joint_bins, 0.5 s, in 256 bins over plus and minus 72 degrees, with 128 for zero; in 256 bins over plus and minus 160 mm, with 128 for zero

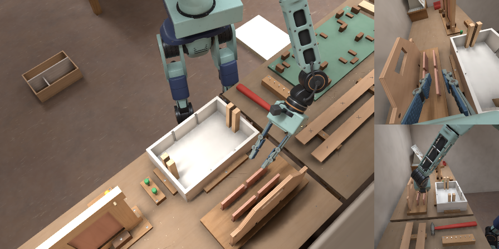R joints -27 56 -10 87 -56 47 -54, 649 18 149, 35 -63 -70, -88 -48 0, 35. Torso joints 427. Base. Camera 1050 -235 1092, -53 6 -84, 27 96 -10

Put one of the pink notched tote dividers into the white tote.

148 139 131 107 136 127 111 66 128 128 128 128
